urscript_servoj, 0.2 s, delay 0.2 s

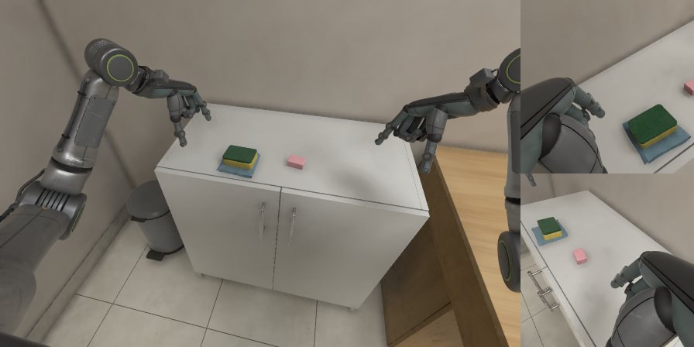R joints 51 27 93 65 -112 14, 662 -200 169, -37 25 -89, 80 57 -18, 83, tips 18 -13 147, 18 124 148, 8 52 89, -12 48 79, -25 46 71. L joints 39 40 108 56 -98 26, 670 317 154, -4 -26 -96, -98 18 -1, 73, tips 18 6 148, 17 -118 149, 7 -52 89, -12 -48 79, -26 -47 71. Torso joints 630. Head 13 45. Camera 136 19 561, 69 16 -71, 22 -98 0
servoj([0.8863, 0.4652, 1.6160, 1.1365, -1.9586, 0.2525]) # right
rq_move(69) # right
set_thumb([0.018, -0.013, 0.147]) # right
set_index([0.018, 0.124, 0.148]) # right
set_middle([0.008, 0.052, 0.089]) # right
set_ring([-0.012, 0.048, 0.079]) # right
set_little([-0.025, 0.046, 0.071]) # right
servoj([0.6779, 0.7058, 1.8820, 0.9755, -1.7089, 0.4596]) # left
rq_move(91) # left
set_thumb([0.018, 0.006, 0.148]) # left
set_index([0.017, -0.118, 0.149]) # left
set_middle([0.007, -0.052, 0.089]) # left
set_ring([-0.012, -0.048, 0.079]) # left
set_little([-0.026, -0.047, 0.071]) # left
set_torso([0.630])
set_head([0.2204, 0.7785])

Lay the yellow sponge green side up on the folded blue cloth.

set_little([-0.025, 0.046, 0.072]) # right
servoj([0.6812, 0.7079, 1.8847, 0.9739, -1.7212, 0.4582]) # left
rq_move(92) # left
set_little([-0.025, -0.047, 0.070]) # left
